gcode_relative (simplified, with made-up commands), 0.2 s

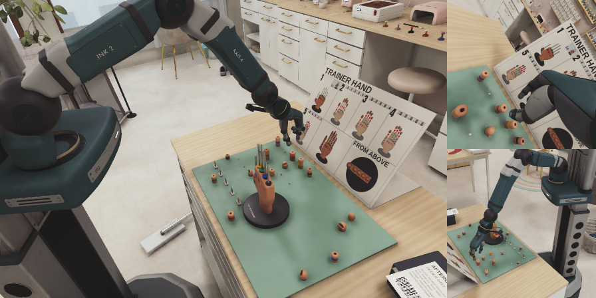R 631 325 97, 8 -11 -99, 77 63 -1, 17, tips 15 24 125, 15 69 126, 6 43 74. Base. Camera 465 -512 685, -7 81 -58, 99 0 -12

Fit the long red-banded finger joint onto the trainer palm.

G91 G1 X-0.2 Y0.0 Z-8.4 A0.0 B0.0 C0.0 S17.2
